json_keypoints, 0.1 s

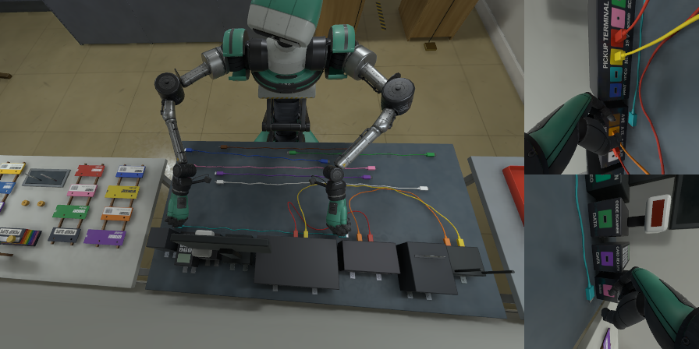R 719 -423 62, 28 -64 -71, 92 40 0, 14, tips 15 26 124, 15 67 125, 7 43 74, -9 40 66, -21 39 60. L 719 230 61, 32 61 -72, -89 45 -1, 14, tips 15 -27 124, 15 -67 125, 6 -43 74, -10 -40 66, -22 -39 60. Base. Camera 908 13 939, -41 -11 -91, -7 99 -8
{"right": {"points": [685.2, -346.0, 147.4, 703.4, -429.6, 61.6, 734.9, -415.8, 61.7], "thumb": [14.8, 26.0, 124.4], "index": [14.9, 67.4, 125.4], "middle": [6.7, 43.5, 73.7], "ring": [-9.5, 39.8, 65.7], "little": [-21.2, 38.8, 59.7]}, "left": {"points": [681.0, 155.9, 148.0, 703.8, 237.3, 61.1, 734.1, 222.0, 61.3], "thumb": [14.7, -26.6, 123.9], "index": [15.1, -67.5, 125.4], "middle": [6.2, -43.5, 74.0], "ring": [-10.2, -40.0, 66.1], "little": [-21.7, -39.0, 59.8]}, "base": [0.0, 0.0, 0.000]}

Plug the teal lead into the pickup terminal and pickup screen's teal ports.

{"right": {"points": [692.7, -340.8, 127.9, 707.2, -425.1, 42.1, 739.2, -412.7, 42.2], "thumb": [14.6, 25.9, 124.4], "index": [14.8, 66.9, 125.3], "middle": [6.7, 42.9, 73.0], "ring": [-9.5, 39.8, 66.4], "little": [-21.0, 38.8, 59.7]}, "left": {"points": [682.0, 159.6, 128.0, 709.8, 239.9, 41.6, 739.2, 223.0, 42.0], "thumb": [14.5, -26.4, 123.9], "index": [14.9, -66.6, 125.3], "middle": [5.8, -43.7, 74.3], "ring": [-10.2, -40.2, 66.5], "little": [-21.2, -39.1, 59.0]}, "base": [0.1, 0.1, 0.000]}
